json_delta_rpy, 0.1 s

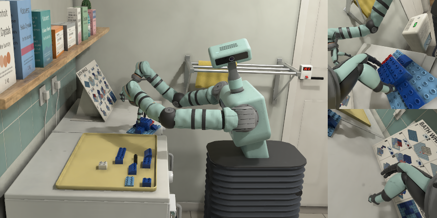R 639 -414 926, -1 0 -100, 86 51 -1, 64, tips 13 1 104, 18 78 105, 3 78 105. L 554 -111 905, 0 0 -100, 36 93 0, 39, tips 13 -4 104, 13 -75 106, 6 -37 53. Base. Camera 497 1695 1527, -3 -95 -30, -100 2 4

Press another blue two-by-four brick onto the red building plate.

{"left": {"grip": 0.31, "thumb": {"thumb_x": -2.0, "thumb_y": 10.0, "thumb_z": 0.0}, "index": {"index_x": 0.0, "index_y": -9.0, "index_z": 0.0}}}
